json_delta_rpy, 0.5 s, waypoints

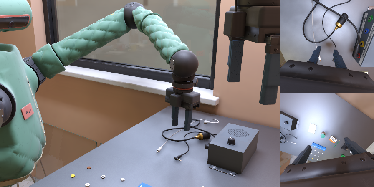R 683 -565 1239, 0 0 -100, 0 -100 0, 110. L 682 -133 976, 0 0 -100, 61 -79 0, 42. Camera 471 -983 1361, 8 95 -30, 100 -8 0

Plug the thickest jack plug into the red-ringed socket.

{"right": {"position": {"x": -0.5, "y": 0.0, "z": 0.4}}, "left": {"position": {"x": 67.6, "y": 30.5, "z": -14.2}, "rotation": {"roll": 0.0, "pitch": 0.1, "yaw": -20.2}}}
